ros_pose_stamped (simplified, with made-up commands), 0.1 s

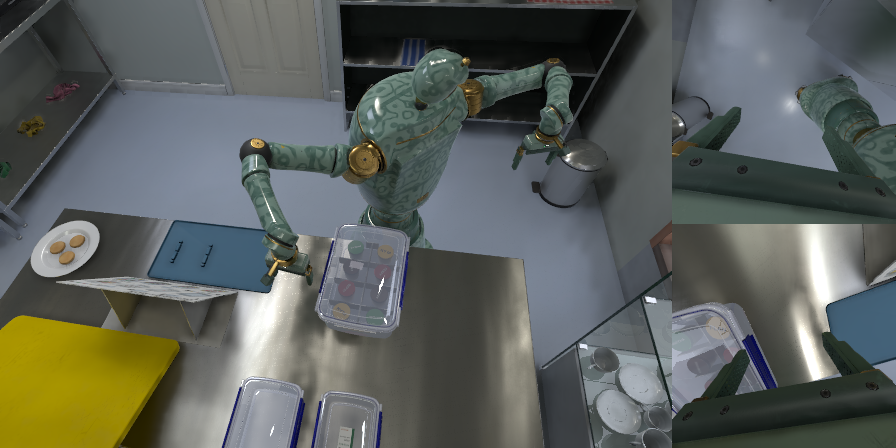R 199 -595 194, -3 0 -100, -81 -59 2, 98. L 357 298 178, 0 -1 -100, -49 -87 1, 110. Base. Camera 735 -760 1204, -49 30 -82, 61 79 -7
right_pose: {position: {x: 0.1991, y: -0.5953, z: 0.1938}, orientation: {x: 0.891, y: -0.454, z: -0.013, w: 0.007}}
right_gripper: {position: 0.0981}
left_pose: {position: {x: 0.3572, y: 0.2977, z: 0.1783}, orientation: {x: 0.967, y: -0.255, z: -0.001, w: 0.003}}
left_gripper: {position: 0.1100}
base: {forward: 0.0000, left: 0.0000, turn_left: 0.000}

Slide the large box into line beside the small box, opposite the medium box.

right_pose: {position: {x: 0.1560, y: -0.5494, z: 0.2033}, orientation: {x: 0.897, y: -0.432, z: -0.084, w: -0.034}}
left_pose: {position: {x: 0.3572, y: 0.2977, z: 0.1782}, orientation: {x: 0.967, y: -0.255, z: -0.002, w: 0.004}}
